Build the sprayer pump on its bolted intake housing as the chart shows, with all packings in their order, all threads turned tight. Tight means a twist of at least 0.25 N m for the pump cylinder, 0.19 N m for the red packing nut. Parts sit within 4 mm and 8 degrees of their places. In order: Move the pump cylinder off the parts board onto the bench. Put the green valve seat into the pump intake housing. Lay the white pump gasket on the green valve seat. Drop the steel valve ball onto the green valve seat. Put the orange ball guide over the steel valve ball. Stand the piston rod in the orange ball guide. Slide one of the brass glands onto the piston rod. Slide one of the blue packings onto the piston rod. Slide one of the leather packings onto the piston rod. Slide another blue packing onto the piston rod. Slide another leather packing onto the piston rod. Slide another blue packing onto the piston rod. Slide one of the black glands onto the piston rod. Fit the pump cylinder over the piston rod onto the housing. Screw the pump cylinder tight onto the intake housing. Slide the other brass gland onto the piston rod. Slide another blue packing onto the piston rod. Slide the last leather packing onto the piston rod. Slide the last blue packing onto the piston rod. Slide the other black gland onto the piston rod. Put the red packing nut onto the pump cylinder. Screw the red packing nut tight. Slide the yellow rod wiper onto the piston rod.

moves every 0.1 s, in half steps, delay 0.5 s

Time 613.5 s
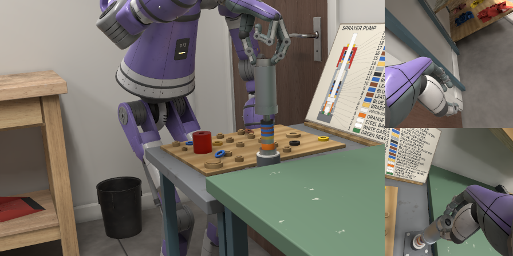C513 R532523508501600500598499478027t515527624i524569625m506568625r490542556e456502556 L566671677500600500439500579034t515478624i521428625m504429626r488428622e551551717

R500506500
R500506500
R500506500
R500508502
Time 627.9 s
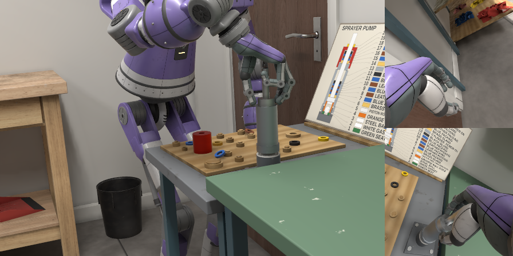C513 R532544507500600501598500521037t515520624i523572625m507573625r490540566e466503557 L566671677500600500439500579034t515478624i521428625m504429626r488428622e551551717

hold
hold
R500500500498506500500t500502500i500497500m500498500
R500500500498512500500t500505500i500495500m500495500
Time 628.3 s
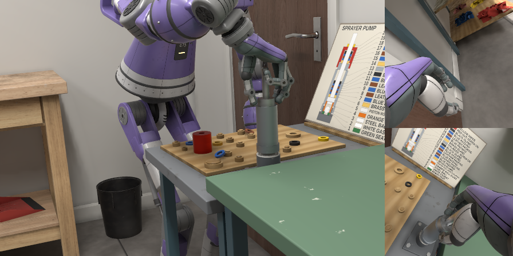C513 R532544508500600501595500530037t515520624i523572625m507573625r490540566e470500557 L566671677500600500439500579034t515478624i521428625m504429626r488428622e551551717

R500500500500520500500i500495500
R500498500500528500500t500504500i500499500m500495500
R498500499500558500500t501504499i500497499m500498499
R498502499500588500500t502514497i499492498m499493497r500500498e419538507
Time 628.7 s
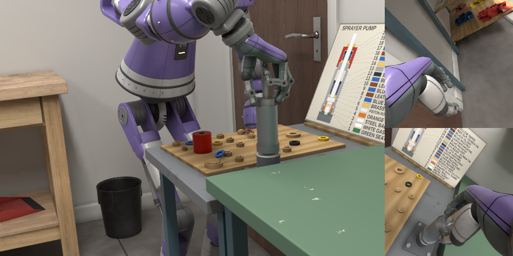C513 R532544508500600500596500528035t515521624i523571626m507572625r490540566e469501557 L566671677500600500439500579034t515478624i521428625m504429626r488428622e551551717

R498500500500602498500t503522494i498487497m499490496r500500497
R500500502500606498500t503523493i498485496m499489496
R500500502500608498500t504523493i498484496m500488496r500500497
R502500501500608498500t504524493r500500497
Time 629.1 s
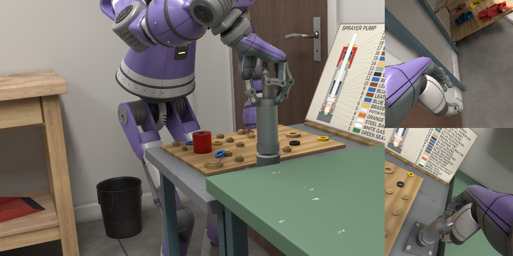C513 R532544508499600500600501504030t514524624i524570626m507569626r490540566e461507557 L566671677500600500439500579034t515478624i521428625m504429626r488428622e551551717

R502500500500608498500
R502500500500610500500r500500497
R502500500500610500500
R502500500500608500500
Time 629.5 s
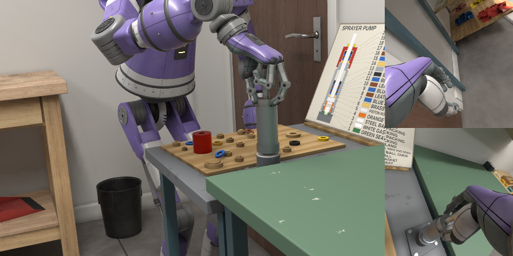C513 R532544508499600500575500434027t514526624i524569626m506567625r490540563e451512559 L566671677500600500439500579034t515478624i521428625m504429626r488428622e551551717

R502500500500610500500t506525492r500501498e605482516
R502500500500608502500
R502500500500600502500
R503500497500594502500t507526492i498487496r500501499
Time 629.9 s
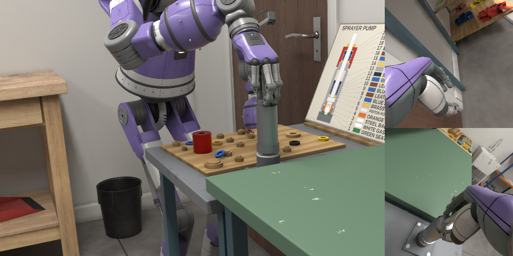C513 R532544508501600500498500400027t513525624i524567626m506566625r490540559e462515561 L566671677500600500439500579034t515478624i521428625m504429626r488428622e551551717

R502500500500570502500
R502498500500534502500
R502498500500510500500t509526491r500501499
hold
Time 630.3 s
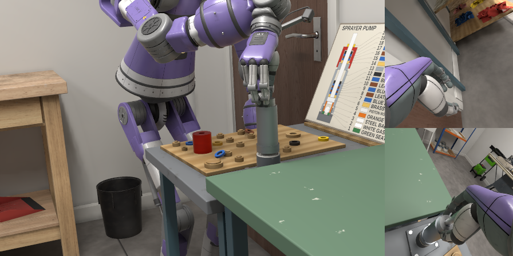C513 R532544508501600500438500422027t512524624i524567626m506566625r490541557e484510565 L566671677500600500439500579034t515478624i521428625m504429626r488428622e551551717

hold
R501500498
R500500500
hold
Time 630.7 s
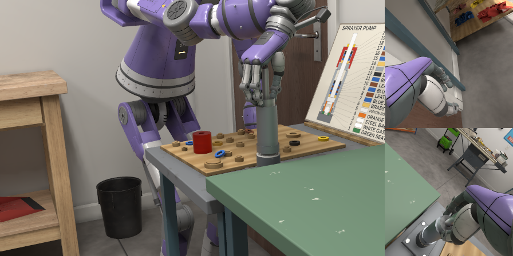C513 R532544508500600500416500445027t512525624i524567626m506567625r490542556e494503568 L566671677500600500439500579034t515478624i521428625m504429626r488428622e551551717

hold
R501500498
R501500498500498500500t505516496i499491498m500494498
R501498498500490500500t501503500i500499500m500499500
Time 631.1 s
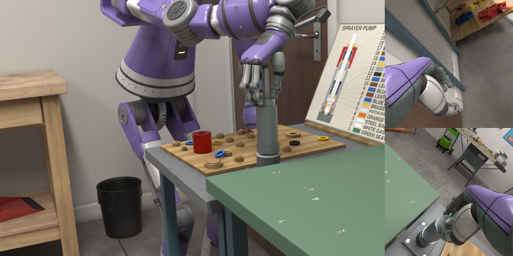C513 R532544508500600499416500445027t513525624i524567626m506566625r490543556e494504568 L566671677500600500439500579034t515478624i521428625m504429626r488428622e551551717

R501498496502472500500t500499500i500501500m500501500
R503500495502440501500t500499500i500501500m500502500
R502500500502414501500t500499500i500502500m500502500
R499502502502398501500t500499500i500503500m500502500
R499500502502392500500t500498500i500504500m500503500e389530476
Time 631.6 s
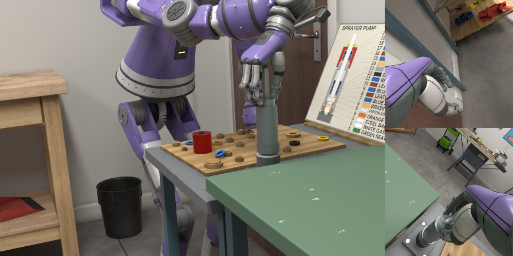C513 R532544508500600499417500444028t514525624i524568626m506567625r490543556e493505568 L566671677500600500439500579034t515478624i521428625m504429626r488428622e551551717

R498502500502388500500t500498499
R498500500502388500500
R500502502502388501500r500500501
R500500502502386500500t501501501r500498505
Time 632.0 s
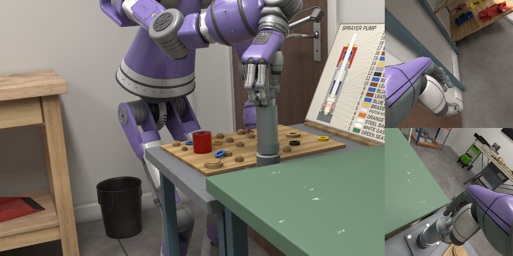C513 R533544508500600499450499413033t514521624i524569626m506569625r490543556e477514564 L566671677500600500439500579034t515478624i521428625m504429626r488428622e551551717

R500500500502388500500r500497506
R498498499501390498500m500501500r500498507
R500498498501388498500r500499505
R501498498501390498500r500500504
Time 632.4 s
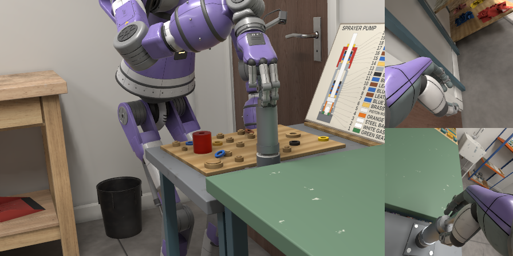C513 R532544508499600500537500407038t514519623i524573626m506572625r490543556e457516561 L566671677500600500439500579034t515478624i521428625m504429626r488428622e551551717

R501498498501402498500
R502498500501412498500
R502500500500430500500
R502498501500458500500
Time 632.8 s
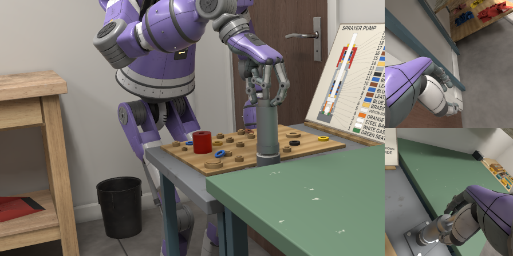C513 R532544508499600500592501462037t515520625i524573626m506573625r490540563e452512559 L566671677500600500439500579034t515478624i521428625m504429626r488428622e551551717

R500498502500486500500
hold
hold
R500502498
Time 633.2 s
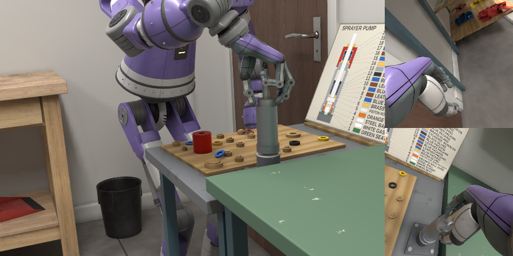C513 R532544508500600500598500518037t515521625i524573626m506573625r490540566e467503557 L566671677500600500439500579034t515478624i521428625m504429626r488428622e551551717

Rt500502500i500497500m500499500
R500500500498504500500t500506500i500493500m500495500
R500500500498510500500
R500500500500516500500t500505500m500495500
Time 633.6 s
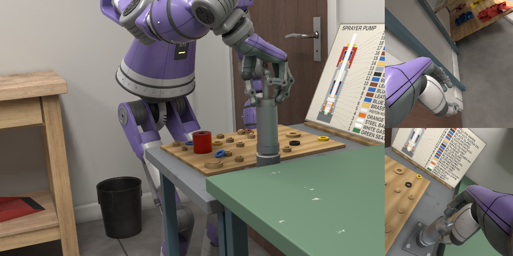C513 R532544508500600500595500530037t515521625i524573626m506573625r490540566e469501557 L566671677500600500439500579034t515478624i521428625m504429626r488428622e551551717

R500500500500522500500i499496499m500499499
R498502499500548500500t502513497i499492498m500495498r500500499
R498502499500582500500t503523493i498488496m499491496r500500497e421540505
R498502499500600500500t504527491i498485496m499489496
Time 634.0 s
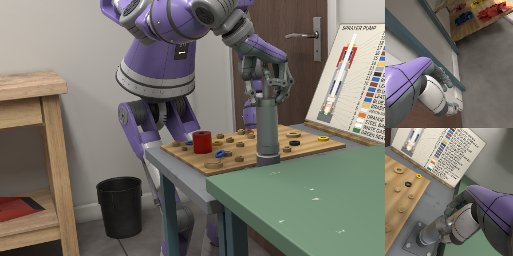C513 R532544508500600500596500528031t515524625i524569626m506570626r490540566e468502557 L566671677500600500439500579034t515478624i521428625m504429626r488428622e551551717

R500500500500608498500t504525492r500500497
R502500500500610498500t503525492i497483495m500488496r500500497
R502500500500608498500
R502500500500610500500r500500497
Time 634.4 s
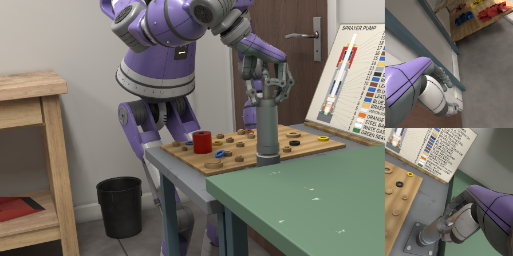C513 R532544508499600500600501502028t514525625i525568626m506569625r490540565e458508558 L566671677500600500439500579034t515478624i521428625m504429626r488428622e551551717

R500500498500608500500
R501500498500608500500t504526491r500501497
R500500498500610500500
R500500498500610500500
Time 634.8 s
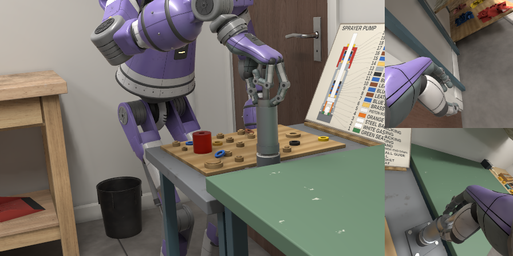C513 R532544508499600500573500432027t514526624i525568626m506567625r490540561e452513560 L566671677500600500439500579034t515478624i521428625m504429626r488428622e551551716

R500500498500610502500t505527491r500501499e607472517
R500500498500604502500
R500500498499594502500
R500500498500578502500t506528491i497486496m500490497r500501499
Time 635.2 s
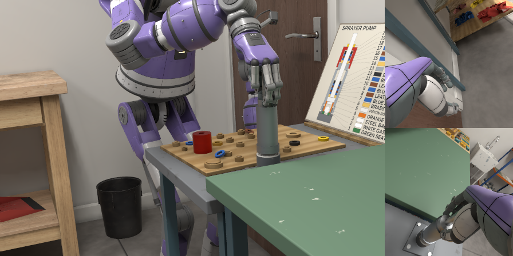C513 R532544508500600500505500400027t513526624i525567626m506567625r490541558e466515562 L566671677500600500439500579034t515478624i521428625m504429626r488428622e551551717

R500500500500546502500
hold
hold
R500500498500492500500t507525492i498487496m500491496
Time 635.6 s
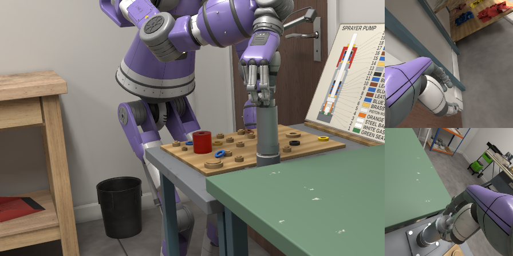C513 R533544508501600500435501424027t513525624i524566626m506567625r490542557e487509566 L566671677500600500439500579034t515478624i521428625m504429626r488428622e551552717

R500500498500480500500t503512498i499494499m500496499
R500500498502450500500t499500500i500501500m500501500
R500500498502422500500t499499500i500501500
R500500498502400501500t499499500i500502500m500502500e394540472
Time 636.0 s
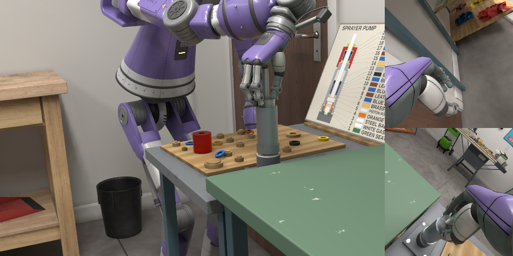C513 R533544508500600500417500445027t513525624i524567626m506567625r490543556e494503568 L566671677500600500439500579034t515478624i521428625m504429626r488428622e551552717

R498502500502390501500t499499500i500503500m500502500
R497502503502388501500t499498499i500504500m500504500
R499502502502386500500t500498499i500504500r500498504
R500500500502386500500t501499500r500497506e406496486
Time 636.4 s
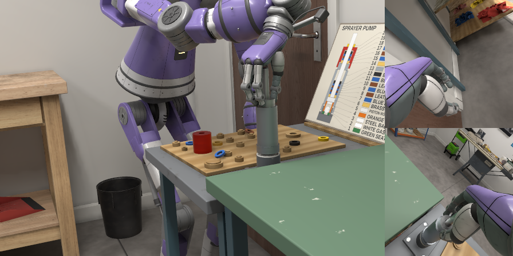C513 R533544508501600499438500422031t514522625i524568626m506569625r490543556e484511565 L566671677500600500439500579034t515478624i521428625m504429626r488428622e551552717

R500500500502388500500t501500500m501501500r500497507
R498502500502386500500t501501500r500499506
R498500500502388500500t501501500
R500498498500388498500i500499499r500501503
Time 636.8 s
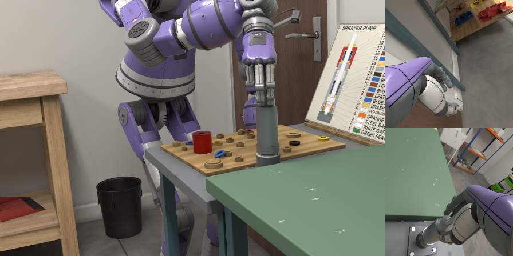C513 R532544508500600500502500400036t513520625i524571626m506571625r490543556e462515561 L566671677500600500439500579034t515478624i521428625m504429626r488428622e551551717

R501498498501392498500
R502498500501400498500
R502498500501410498500
R500500500500420498500
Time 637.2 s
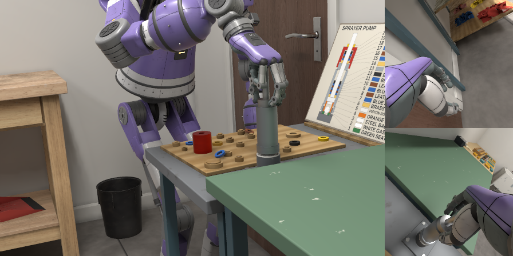C513 R532544508498600500579501439038t514520624i524573626m506573625r490540564e451512559 L566671677500600500439500579034t515478624i521428625m504429626r488428622e551551717

R500500500500446500500
R500500500498476500500
hold
hold
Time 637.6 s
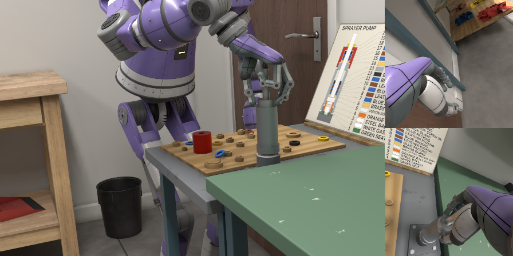C513 R532544508500600500600500506037t515521624i524572625m507573625r490540566e461506557 L566671677500600500439500579034t515478624i521428625m504429626r488428622e551551717

hold
R500500500
R500500500500502500500t500505500i500497500m500495500
R500500500500508500500i500496500
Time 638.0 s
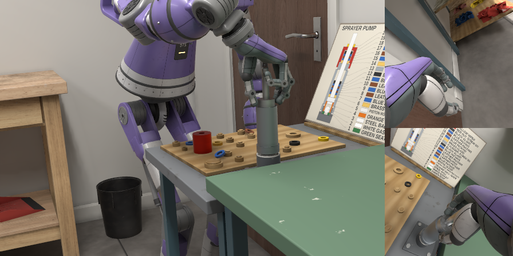C513 R533544508500600500595500530037t515521624i524572625m507573625r490540566e469501557 L566671677500600500439500579034t515478624i521428625m504429626r488428622e551551717

R500500500500514500500t500505500m500495500
R498500500500520500500t500502499i499500500m500499499
R498500500500534500500t502512497i499496499m500495498r500500498
R500500498500566500500t503521494i499491498m499490496r500500497
R500500500500594500500t503525492i499488497m499487495
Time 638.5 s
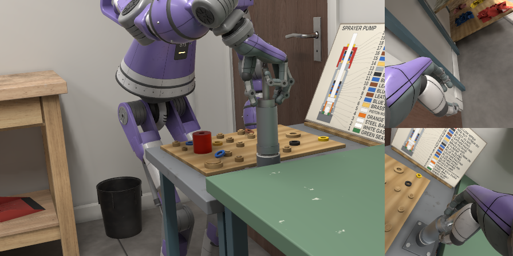C513 R532544508500600500596500529033t515523625i524571625m507571625r490540566e468501557 L566671677500600500439500579034t515478624i521428625m504429626r488428622e551551717

R500500502500606498500i499488497m499488496r500500497
R500500502501608498500i498487497r500500497e461516508
R502500501501610498500m500488496
R502500501500610498500t504524493r500500497
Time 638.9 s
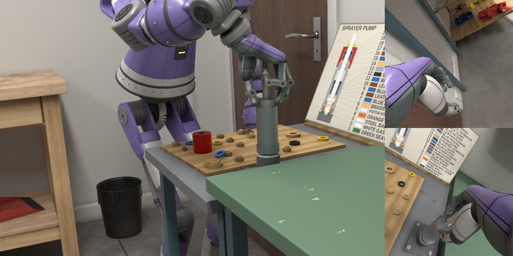C513 R532544508499600500600501508029t514525624i523570625m507569625r490540565e459507557 L566671677500600500439500579034t515478624i521428625m504429626r488428622e551551717

R502500500500608500500
R502500500500610500500
R502500500500610500500t505525492r500501498
R502500500500610500500
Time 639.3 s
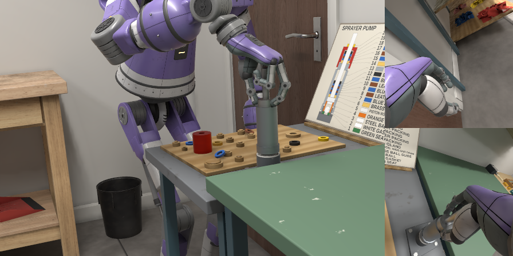C513 R532544508499600500578501438027t514527624i524569625m506568625r490541561e450512559 L566671677500600500439500579034t515478624i521428625m504429626r488428622e551551716

R501500498500612500500e609478517
R501500498500604502500m499490496r500501498
R501500498500598502500
R501500498500588502500
